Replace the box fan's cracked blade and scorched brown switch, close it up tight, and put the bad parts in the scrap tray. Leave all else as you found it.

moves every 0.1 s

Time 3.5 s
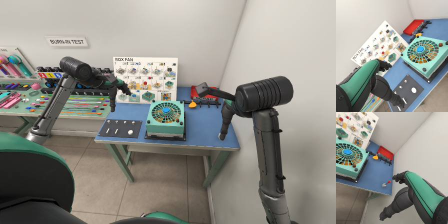C544 R546582321500600499535501594096t515488623i521606624m504606625r487607622l472604602e560596246 L447588360499600500465500406096t515512623i521394624m504394625r487393622l472396602e403583274 E521542

hold
R500496500 L500496500
R500489500e493491499 L500488500e498488500
R500481499e490482496 L500480500e496478499
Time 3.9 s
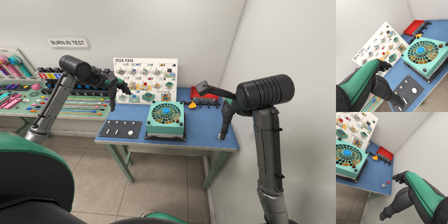C544 R546581321499600499535501594096t515488623i521606624m504606625r487607622l472604602e559597247 L447587360499600500465500406096t515512623i521394624m504394625r487393622l472396602e402583275 E521542

R500475499e490476495 L500476499e496472498
R500479499e491478495 L500479498e497474497
R500484500e492481494 L500484500e497477497
R500493501e492489494 L500492501e498486497
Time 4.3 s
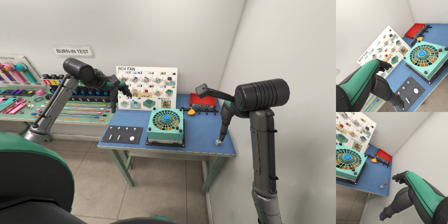C543 R547582323500600499535501594096t515488623i521606624m504606625r487607622l472604602e556597248 L448588363499600500465500406096t515512623i521394624m504394625r487393622l472396602e402582277 E521542

Re494497497 L500499501e499495498
hold
hold
hold
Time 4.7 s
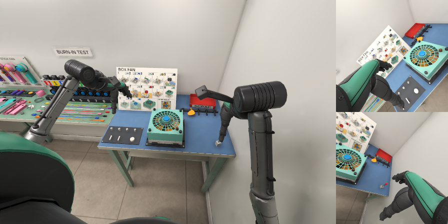C543 R547583323500600499535501594096t515488623i521606624m504606625r487607622l472604602e555597247 L448589363499600500465500406096t515512623i521394624m504394625r487393622l472396602e402581276 E521542

hold
Lm500503500
Li498500500m500520498r500513502l500503502
Li496500500m500547483r501546492l502524507
Li495500500m502555459r502560468l506556494
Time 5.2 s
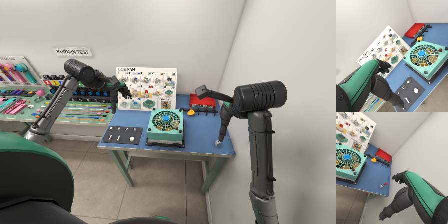C543 R547583323500600499535501594096t515488623i521606624m504606625r487607622l472604602e555597247 L448589363499600500465500406090t515512623i519394624m504420621r488414623l472404606e402581277 E521542

Lm502537455r502547450l507560465
Li498500500m502514469r502519457l504535454
Lr501504477l501507468
Lm500500496l500499487
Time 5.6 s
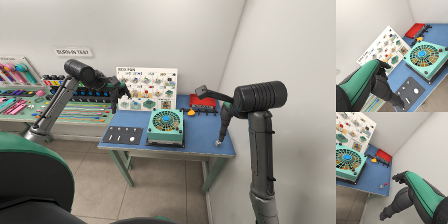C543 R547583323500600499535501594096t515488623i521606624m504606625r487607622l472604602e555597247 L448589363499600500465500406071t515512623i515395624m506457576r490460569l478462565e402581277 E521542

hold
Rm500497500 Lr500500499l501500498
Ri498500500m500480498r500487501l500497502 Lr500499499l501500498
Ri496500500m501453483r500460494l502476507
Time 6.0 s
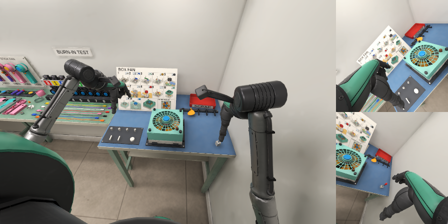C543 R547583323500600499535501594096t515488623i521606624m504599625r487603622l472604603e555597247 L448589363499600500465500406072t515512623i515394624m506456574r490460567l479461560e402581277 E521542

Ri495500500m502445459r502440468l506444494 Ll500500499
Rm502463455r503451451l507440465
Ri498500500m501486469r503478455l504465454
Rl501493468
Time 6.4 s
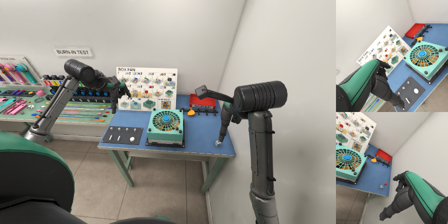C543 R547583323500600499535501594071t515488623i516604624m506544578r490540575l479537574e555597247 L448589363499600500465500406072t515512623i515394624m506456574r490460566l479461560e402581277 E521542

Rl500501487
Rr500500497
Rl501500497 B503503502
B508511506
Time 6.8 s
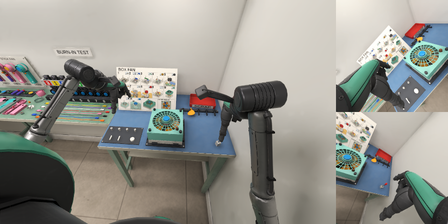C543 R547583323500600499535501594072t515488623i515606624m506543575r490540566l479539561e555597247 L448589363499600500465500406072t515512623i515394624m506456574r490460566l479461560e401581277 E521542

B516522511
L497503504 B523532516
B530540520
B534547523
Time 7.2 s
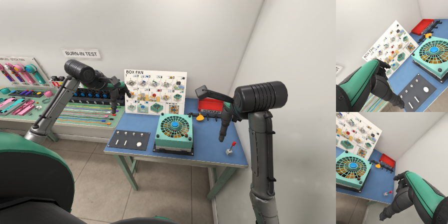C543 R546583323499600500535501594072t515488623i515606624m506543575r490540566l479539560e554597248 L448589363499600500465500406072t515512623i515394624m506456574r490460566l479461560e401581277 E521542

B536551526
B537552527
B537551526
B535549524
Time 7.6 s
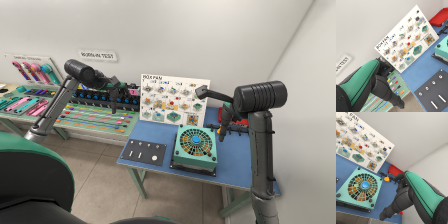C543 R547583323500600499535501594072t515488623i515606624m506543575r490540566l479539560e555597247 L448589363499600500465500406072t515512623i515394624m506456574r490460566l479461560e402581276 E521542

B531544522
B527537519
B521528515
B514518510
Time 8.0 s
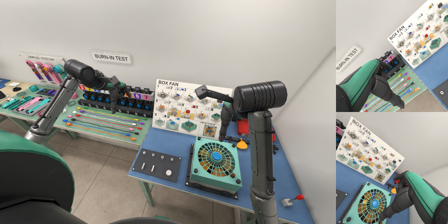C543 R547583323500600499535501594072t515488623i515606624m506543575r490540566l479539560e556597246 L448589362499600500465499406072t515512623i515394624m506456574r490460566l479461560e403581275 E521542

B506508504
hold
hold
hold
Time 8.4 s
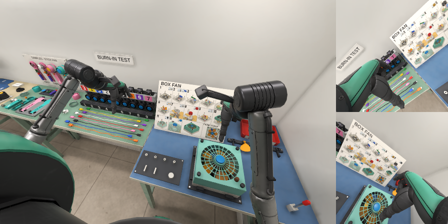C543 R547583323500600499535501594072t515488623i515606624m506543575r490540566l479539560e555597247 L448589363499600500465500406072t515512623i515394624m506456574r490460566l479461560e401581277 E521542

hold
hold
R507509503500496500500t500505501i500496501e513503494 L512504496500505500500t500495501i500504501
R517518503500493500500t500510502i500490502e527505487 L528507488500511500500t500490502i500510502
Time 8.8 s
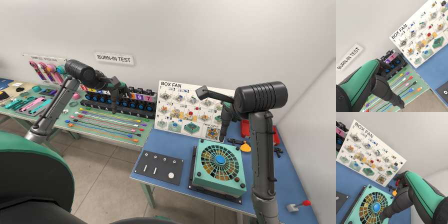C543 R548584323500600499533501594070t515489623i515604624m506543575r490540566l479539560e557597245 L450590362499600500463500407070t515511623i515396624m506456574r490460566l479461560e402581276 E521542

R526527504500489500500t500512501i500489501e541504481 L541509482500517500500t500488501i500511501
R530532506500487500500t500511499i500487496e552500477 L547511480500519500500t500489499i500513496
R531535507501486501500t500510494i500489491e548498474 L549513479500520499500t500490494i500511491
R531535508501486501500t500511487i500488484e533499475 L549513480500521499500t500489487i500512484
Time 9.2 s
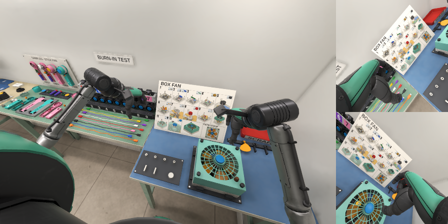C543 R559598326500600499516501599045t515505623i515586621m506543575r490540566l479539560e576598237 L468595354499600500439500420045t515495623i515414621m506456574r490460566l479461560e404583278 E521542

R530535508501486500500t501511484i501489486 L548513480500521499500t501489484i501511486
R530535508501486500500t501510488i501490492 L548513480500521499500t501490488i501510492
R531534507500486500500t501512494i501490498 L549513479500520499500t501488494i501510498
R530532507501487500500t501510498i501495500 L549513479500520499500t500490498i501511500
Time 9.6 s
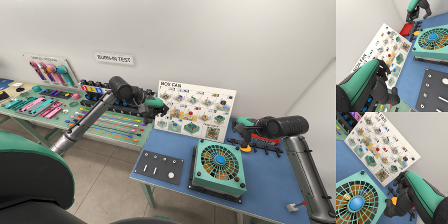C543 R572613330500600499494501600024t517519607i517572608m506543575r490540566l479539560e584597230 L490601345499600500418499443024t517481607i517428608m506456574r490460566l479461560e412586283 E521542

R524526506501490500500t500504499i501496500 L549513479500521499500t501489499i501505500
R517519504501492500500i500498500 L548513480500521500500i501505500
R509510502i500498500 L548513480500520500500t501497500i500501500e532509511
Rt500502500 L548513479500520499500t499501498i501509496m500500499r500500499l500500499e534509509
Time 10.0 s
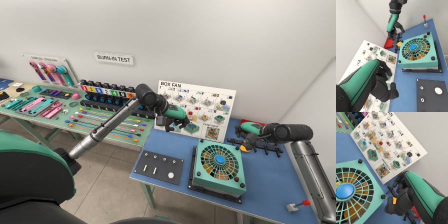C543 R579622332500600500482500598017t517523606i517568608m506543575r490540566l479539560e587596228 L510607337499600500405499470010t518470606i518435608m506456574r490460566l479461560e423589288 E521542

Rt500503499i501495498m500500499r500500499l500500499 L548512479500520499500t500504500i500501500m501500500r499500500l500499500
Rt500501500i500499500r499500500l499500500 L548513479500521499500t500499500i500500501m500500501r499500500
Rt500503499i500497499l500500499 L549513479500521499500t501490497i501508497m500500499r500500499l500500499
Rt500501501i499502501r500500501l500500501 L549513480500520499500t500499500i500499500m500500501r501500500l500501500
